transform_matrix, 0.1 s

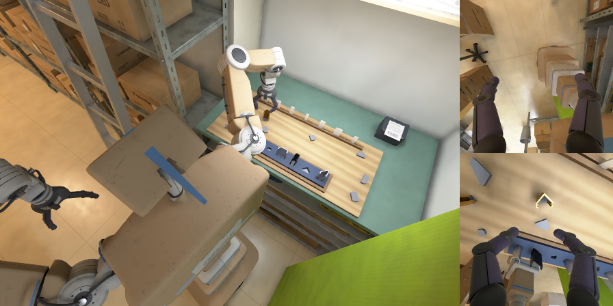R 212 -641 144, -1 0 -100, -89 -46 1, 60, tips 0 -38 146, 0 38 146. L 318 258 255, 0 0 -100, 0 -100 0, 126, tips 0 75 146, 0 -74 147. Base. Camera -211 46 979, 37 -38 -85, -72 -70 0
right matrix: 0.460 -0.888 -0.013 0.212 -0.888 -0.460 -0.003 -0.641 -0.003 0.013 -1.000 0.144; gripper: 0.060; thumb: 0.000 -0.038 0.146; index: 0.000 0.038 0.146
left matrix: 1.000 0.001 -0.002 0.318 0.001 -1.000 -0.001 0.258 -0.002 0.001 -1.000 0.255; gripper: 0.126; thumb: 0.000 0.075 0.146; index: 0.000 -0.074 0.147
base: 0.000 0.000 0.000

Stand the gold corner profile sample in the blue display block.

right matrix: 0.535 -0.845 -0.004 0.213 -0.845 -0.535 -0.006 -0.675 0.003 0.006 -1.000 0.124; thumb: 0.000 -0.039 0.146
left matrix: 1.000 0.001 -0.001 0.318 0.001 -1.000 -0.001 0.258 -0.001 0.001 -1.000 0.255
